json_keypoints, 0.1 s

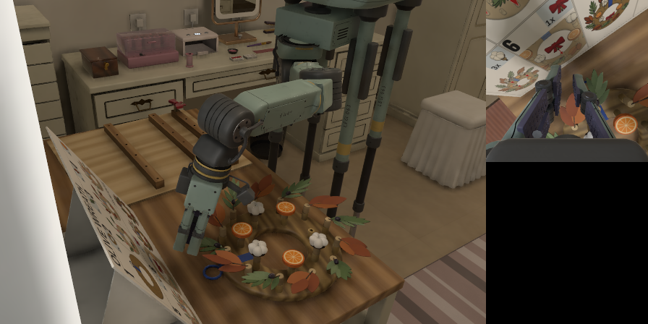R 887 255 121, 22 -14 -97, -78 -62 -9, 16. Base. Camera 1293 722 672, -65 -55 -52, -67 74 5
{"arm": {"points": [860.4, 271.5, 237.0, 900.7, 266.4, 122.6, 872.6, 244.0, 119.4]}, "base": [0.0, 0.0, 0.000]}

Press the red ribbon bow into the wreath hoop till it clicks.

{"arm": {"points": [860.6, 270.3, 217.9, 901.1, 265.4, 103.6, 873.0, 243.1, 100.3]}, "base": [-0.2, -0.1, 0.000]}
